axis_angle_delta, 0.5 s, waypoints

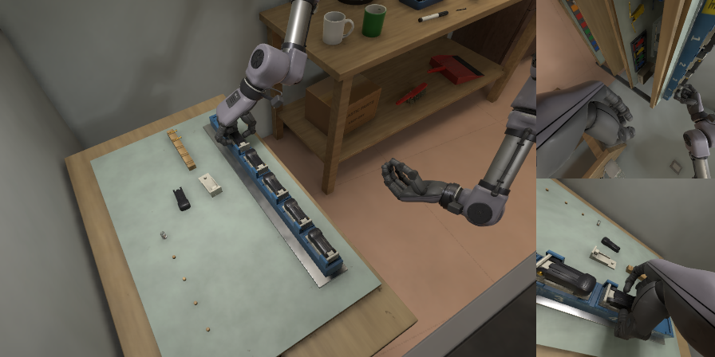R 160 -458 62, 0 -1 -100, 68 -74 1, 17, tips 15 23 108, 23 68 110, 5 44 66, -12 41 59, -27 39 54. L 100 -61 41, -45 -80 40, -11 50 86, 10, tips 15 -34 124, 22 -59 125, 5 -59 125, -12 -60 122, -31 -61 110. Base. Camera 716 -111 707, -56 -27 -78, -37 93 -5

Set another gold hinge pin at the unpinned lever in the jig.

right position: 0.1 -4.4 3.0; rotation: -0.03 -0.08 -1.00 23.9; gripper: 0.9; thumb: 0.1 0.5 0.0; index: 0.0 -0.5 -0.1; middle: 0.0 -0.1 0.8; ring: 0.0 -0.1 0.7; little: 0.0 -0.1 0.6
left gripper: 1.0; thumb: 0.0 0.0 0.0; index: 0.0 0.0 -0.1; middle: 0.0 0.1 -0.1; ring: 0.0 0.0 0.0; little: 0.0 -0.1 0.0
